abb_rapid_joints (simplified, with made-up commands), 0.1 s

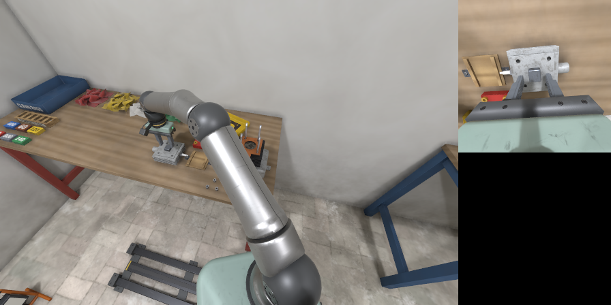R joints -20 56 18 58 -16 69 60, 636 325 83, 0 0 -100, 40 92 0, 46. Torso joints 469. Head -10 48. Camera 10 137 679, 65 -11 -75, -17 -99 0
MoveAbsJ [-20.0,55.8,18.3,57.8,-16.2,68.7,60.4], v10, fine, tool0;
g_MoveTo 45.5;
Set_torso [469.3];
Set_head [-9.8,48.4];

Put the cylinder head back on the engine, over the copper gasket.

MoveAbsJ [-19.9,56.7,18.1,58.4,-16.3,67.2,60.3], v100, fine, tool0;
Set_head [-9.9,48.3];
